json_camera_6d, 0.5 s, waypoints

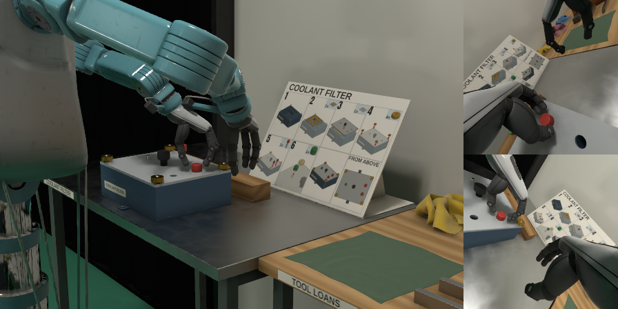R 22 24 1416, 0 97 24, 47 -21 86, 49, tips 16 15 124, 23 79 125, 6 79 125. L -85 14 1577, 0 97 24, -99 3 -13, 33, tips 15 -23 124, 24 -71 126, 7 -71 125. Base. Camera 511, 0 -97 -24
{"right": {"position": [0.022, 0.024, 1.416], "rotation": [-0.885, -0.115, 0.451, 0.465, -0.213, 0.859], "gripper": 0.049, "thumb": [0.016, 0.015, 0.124], "index": [0.023, 0.079, 0.125], "middle": [0.006, 0.079, 0.125]}, "left": {"position": [-0.085, 0.014, 1.577], "rotation": [0.134, 0.236, -0.962, -0.991, 0.032, -0.130], "gripper": 0.033, "thumb": [0.015, -0.023, 0.124], "index": [0.024, -0.071, 0.126], "middle": [0.007, -0.071, 0.125]}, "base": [0.000, 0.000, 0.000]}

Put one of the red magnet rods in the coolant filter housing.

{"right": {"position": [0.021, 0.024, 1.416], "rotation": [-0.885, -0.115, 0.451, 0.465, -0.213, 0.859], "gripper": 0.048, "thumb": [0.016, 0.016, 0.124], "index": [0.023, 0.079, 0.125], "middle": [0.007, 0.079, 0.125]}, "left": {"position": [-0.085, 0.005, 1.576], "rotation": [0.134, 0.236, -0.962, -0.991, 0.032, -0.131], "gripper": 0.031, "thumb": [0.015, -0.025, 0.125], "index": [0.024, -0.067, 0.126], "middle": [0.007, -0.068, 0.125]}, "base": [0.000, 0.001, 0.000]}
